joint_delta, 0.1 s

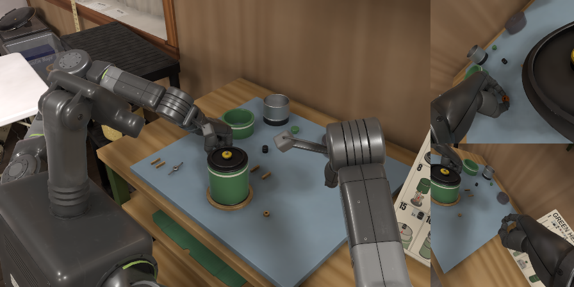R joints 135 70 -84 111 -75 85 -162, 449 -280 186, -1 0 -100, 88 47 -1, 0, tips 33 78 95, 29 109 121, 5 40 64, -10 38 59, -22 37 54. L joints 126 42 -102 120 70 -74 78, 508 113 34, 0 0 -100, -100 9 0, 5, tips 15 -32 124, 15 -61 126, 6 -44 67, -10 -42 60, -22 -40 54. Torso joints 148. Base. Camera -84 -587 745, 52 62 -59, 74 -67 -6

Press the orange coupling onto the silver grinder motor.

Rt501500500i500501500m500500500r500499500l500500500 L496500498501495502502495t499497499i501505499m500500500r500500500l500500499 B500500500
